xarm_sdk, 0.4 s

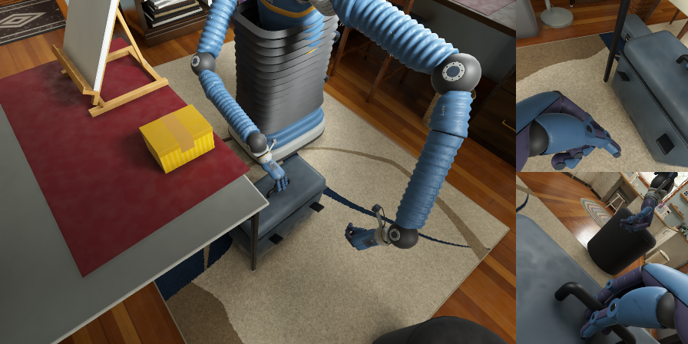R 415 492 351, -2 19 -98, -7 98 19, 3, tips 14 29 144, 23 49 143, 5 43 141, -10 47 140. L 337 832 428, -42 -60 -68, -87 5 49, 0, tips 18 -41 143, 14 -52 145, 7 -35 81, -9 -31 70. Camera 937 992 1462, -36 -45 -81, -80 60 3
right.set_servo_cartesian([415.4, 491.9, 350.6, 169.2, -0.5, -175.6])
right.set_gripper_position(18)
right.move_thumb(14.2, 28.5, 144.3)
right.move_index(23.1, 48.6, 142.7)
right.move_middle(5.5, 43.4, 140.7)
right.move_ring(-10.3, 47.0, 139.5)
left.set_servo_cartesian([336.8, 832.3, 427.8, 144.6, -33.0, -72.3])
left.set_gripper_position(0)
left.move_thumb(18.1, -40.6, 142.7)
left.move_index(13.9, -51.6, 144.8)
left.move_middle(6.6, -34.7, 80.9)
left.move_ring(-8.8, -31.1, 70.3)

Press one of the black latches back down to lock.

right.set_servo_cartesian([416.4, 491.8, 344.7, 167.8, 0.1, -175.8])
right.set_gripper_position(0)
right.move_thumb(14.6, 52.4, 142.3)
right.move_index(19.6, 33.3, 135.4)
right.move_middle(5.4, 41.2, 139.3)
right.move_ring(-9.5, 36.9, 133.7)
left.set_servo_cartesian([392.2, 790.2, 404.7, 148.4, -35.5, -75.8])
left.move_thumb(16.3, -33.3, 140.8)
left.move_index(14.0, -49.5, 144.1)
left.move_middle(6.5, -34.3, 80.8)
left.move_ring(-8.8, -31.0, 70.3)
